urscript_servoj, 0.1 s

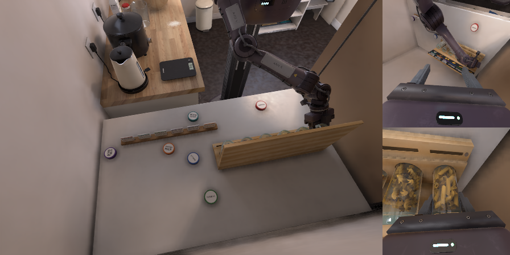R joints 57 -9 -76 47 -25 -47 86, 647 159 94, 63 17 -76, -26 97 0, 57. L joints 151 58 -84 139 -67 35 -152, 332 68 543, 47 -45 -76, -9 83 -54, 80. Torso joints 884. Base. Camera 971 -427 862, -50 1 -87, 10 99 -4
servoj([0.9923, -0.1531, -1.3336, 0.8266, -0.4316, -0.8253, 1.5049]) # right
rq_move(122) # right
servoj([2.6373, 1.0110, -1.4694, 2.4189, -1.1752, 0.6028, -2.6538]) # left
rq_move(70) # left
set_torso([0.884])
set_base([0.000, 0.000, 0.0000])

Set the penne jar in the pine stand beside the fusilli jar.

servoj([0.9927, -0.1585, -1.3301, 0.8157, -0.4356, -0.8219, 1.5028]) # right
rq_move(78) # right
servoj([2.6365, 1.0113, -1.4704, 2.4175, -1.1754, 0.6026, -2.6556]) # left
set_base([0.000, 0.000, 0.0001])
